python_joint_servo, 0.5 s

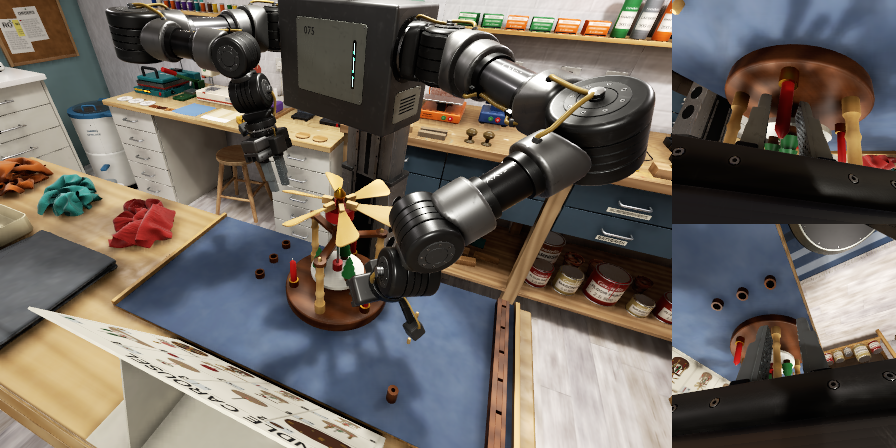R joints 92 5 -94 127 -70 -7 113, 335 27 180, -4 29 -96, -99 -14 0, 27. L joints 90 59 -120 101 -54 29 11, 395 344 78, -29 -49 -82, 86 -51 0, 27. Torso joints 830. Camera 794 592 587, -62 -52 -59, -66 75 3
right.servo_j([1.610, 0.090, -1.647, 2.214, -1.219, -0.128, 1.965])
right.gripper.move(0.027)
left.servo_j([1.569, 1.031, -2.102, 1.758, -0.939, 0.498, 0.184])
left.gripper.move(0.027)
torso.move(0.830)

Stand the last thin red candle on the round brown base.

left.servo_j([1.589, 1.027, -2.114, 1.683, -0.974, 0.552, 0.119])
